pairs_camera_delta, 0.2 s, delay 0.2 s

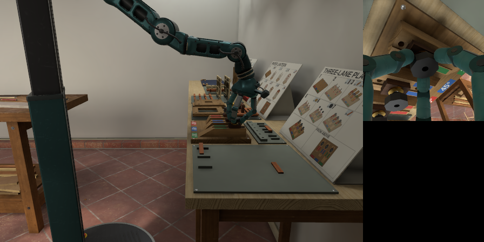R 204 -9 941, -24 94 25, -97 -23 -10, 33, tips 0 -23 151, 21 12 152, -24 14 154. Base. Camera 321, -1 -96 -26

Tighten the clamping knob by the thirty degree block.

position x=-1 y=+0 z=+2 rotation rx=-0.1 ry=+0.3 rz=+0.4 grip=+7 thumb thumb_x=+0 thumb_y=-6 thumb_z=+0 index index_x=+4 index_y=+2 index_z=-1 middle middle_x=-4 middle_y=+2 middle_z=-1 | base forward=+0 left=+0 turn_left=+0.0
